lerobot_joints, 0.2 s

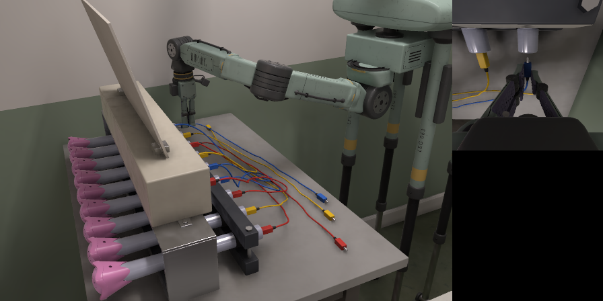R joints 1 108 89 82 -108 -94 -73, 639 -393 64, 0 0 -100, -19 -98 0, 12. Torso joints 592. Base. Camera 1235 771 600, -48 -75 -45, -83 56 -4
{"j1.pos": 1.0, "j2.pos": 108.4, "j3.pos": 88.6, "j4.pos": 82.1, "j5.pos": -107.9, "j6.pos": -93.9, "j7.pos": -72.8, "grip.pos": 10, "t1.pos": 592.5, "forward.pos": 0.0, "left.pos": 0.0, "turn_left.pos": 0.0}

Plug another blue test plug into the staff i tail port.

{"j1.pos": 1.4, "j2.pos": 108.4, "j3.pos": 88.8, "j4.pos": 80.9, "j5.pos": -107.9, "j6.pos": -94.1, "j7.pos": -73.5, "grip.pos": 0, "t1.pos": 592.5, "forward.pos": 0.0, "left.pos": 0.0, "turn_left.pos": 0.0}
